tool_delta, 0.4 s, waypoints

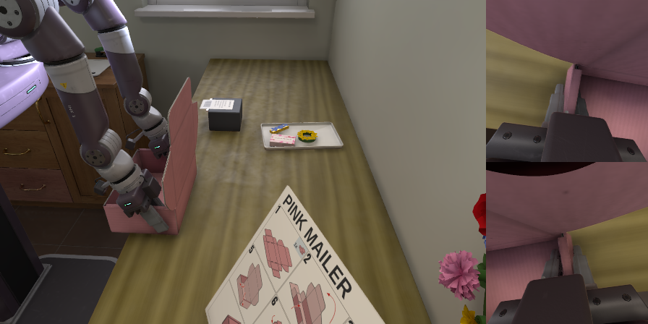R -190 568 581, 42 91 -1, -7 2 -100, 21. L -179 580 816, 42 91 -2, -7 1 -100, 13. Base. Camera 1383, 0 57 82, 100 1 0

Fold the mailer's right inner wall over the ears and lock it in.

R499504502497500499488 L496496507502501500491 B500500500
